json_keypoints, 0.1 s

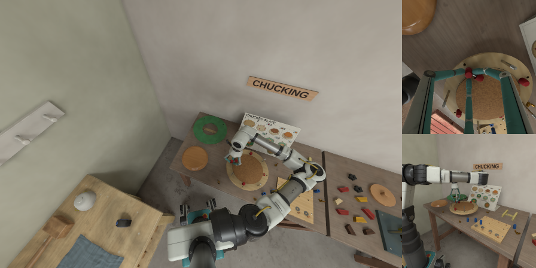R 391 -301 74, -4 -4 -100, -10 -99 4, 22, tips 0 -18 198, 14 8 198, -15 9 198. Base. Head -10 58. Camera 88 -22 1006, 52 -9 -85, -17 -98 0
{"arm": {"points": [396.0, -296.4, 194.0, 393.1, -279.9, 73.3, 389.1, -321.8, 75.0], "thumb": [0.0, -18.4, 198.4], "index": [14.4, 8.4, 198.5], "middle": [-15.0, 8.5, 198.2]}, "base": [0.0, 0.0, 0.000], "head": [-0.174, 1.012]}

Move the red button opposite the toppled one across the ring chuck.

{"arm": {"points": [396.1, -296.5, 191.7, 393.1, -281.8, 71.1, 389.5, -319.9, 72.6], "thumb": [0.0, -16.3, 199.3], "index": [12.5, 6.8, 199.4], "middle": [-13.3, 8.1, 199.1]}, "base": [0.1, 0.1, 0.000], "head": [-0.173, 1.012]}
